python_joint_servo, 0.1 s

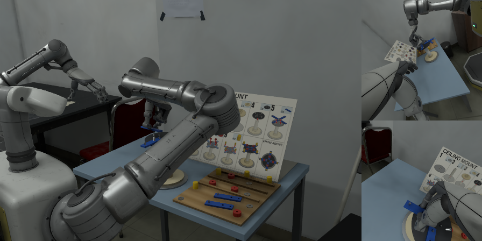R joints 110 39 -69 109 91 -85 97, 553 92 188, -22 15 -96, 98 6 -21, 6, tips 17 35 123, 18 66 124, 7 48 68, -11 46 61. L joints 81 99 -47 95 136 -90 -39, 509 449 234, 0 0 -100, -36 93 0, 104, tips 6 35 118, 25 -136 118, 7 -137 118, -12 -138 114. Torso joints 475. Base. Camera -252 -830 611, 68 66 -31, 68 -73 -5
right.servo_j([1.919, 0.675, -1.203, 1.898, 1.591, -1.485, 1.684])
right.gripper.move(0.006)
right.move_thumb(0.017, 0.035, 0.123)
right.move_index(0.018, 0.066, 0.124)
right.move_middle(0.007, 0.048, 0.068)
right.move_ring(-0.011, 0.046, 0.061)
left.servo_j([1.412, 1.727, -0.825, 1.656, 2.382, -1.579, -0.686])
left.gripper.move(0.104)
left.move_thumb(0.006, 0.035, 0.118)
left.move_index(0.025, -0.136, 0.118)
left.move_middle(0.007, -0.137, 0.118)
left.move_ring(-0.012, -0.138, 0.114)
torso.move(0.475)
base.move(0.000, 0.000, 0.000)

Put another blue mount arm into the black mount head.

right.servo_j([1.919, 0.681, -1.209, 1.923, 1.566, -1.481, 1.702])
right.gripper.move(0.000)
right.move_thumb(0.018, 0.050, 0.117)
right.move_index(0.021, 0.051, 0.116)
right.move_ring(-0.011, 0.047, 0.061)
left.move_thumb(0.006, 0.035, 0.117)
